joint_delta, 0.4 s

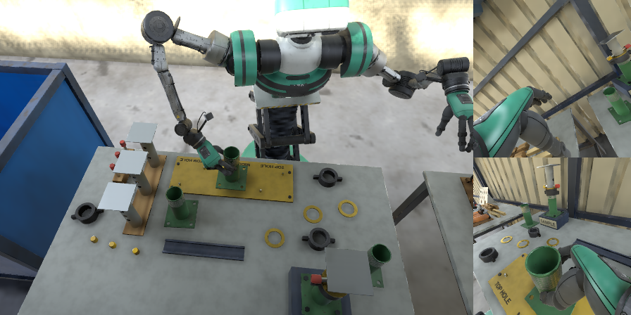R joints 16 123 -54 130 31 27 95, 329 -283 159, -11 66 -75, 99 16 0, 52, tips 14 13 125, 23 80 125, 5 80 125, -10 42 56, -22 42 51. L joints 15 53 33 129 61 -77 12, 487 369 394, 48 -5 -88, -87 9 -48, 96, tips 15 12 123, 21 -106 124, 4 -106 125, -13 -107 122, -28 -104 102. Torso joints 208. Base. Camera 965 -317 1074, -58 5 -81, 11 99 -1

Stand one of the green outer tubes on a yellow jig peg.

R508500469510502503474485t506540488i499479496m500479494r500500500l500500500 L498498503501500499498500 B500500500
